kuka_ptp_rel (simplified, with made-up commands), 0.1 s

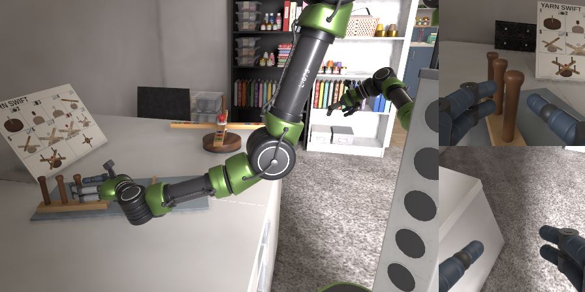R joints 31 -16 126 51 -82 63, 482 -328 146, 68 -18 -71, -26 -97 0, 59, tips 0 -39 145, 12 37 146, -12 37 146. L joints 62 10 64 97 -58 -15, 487 696 83, 71 70 -6, 70 -72 0, 32, tips 0 25 145, 12 -24 147, -12 -24 147. Torso joints 588. Base. Camera -390 728 511, 81 -45 -37, -49 -87 -1

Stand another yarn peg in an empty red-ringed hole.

R: GRIP(60.1)
L: PTP_REL {A1 0.00, A2 0.03, A3 -0.06, A4 0.01, A5 0.00, A6 -0.02}
L: GRIP(27.8)
L: SET_thumb({thumb_x 0.0, thumb_y -2.2, thumb_z 0.1})
L: SET_index({index_x 0.0, index_y 3.7, index_z 0.1})
L: SET_middle({middle_x 0.0, middle_y 3.3, middle_z 0.1})
